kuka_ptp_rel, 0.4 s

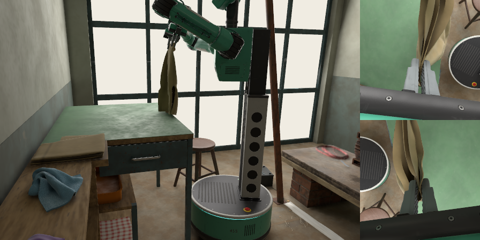R joints 98 56 -68 124 113 -81 -37, 454 -151 1260, 12 49 -86, 93 26 27, 8. L joints 119 22 -81 122 -78 87 25, 412 -15 1274, 33 -16 -93, -93 -25 -28, 6. Torso joints 703. Base. Camera 203 1714 1225, 9 -97 -25, -100 -10 1

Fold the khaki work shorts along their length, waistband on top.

R: PTP_REL {A1 0.32, A2 0.03, A3 1.61, A4 -3.19, A5 -1.46, A6 1.12, A7 -1.80}
R: GRIP(5.5)
L: PTP_REL {A1 1.73, A2 -1.57, A3 -0.18, A4 -5.80, A5 -0.99, A6 3.08, A7 -6.59}
L: GRIP(3.5)
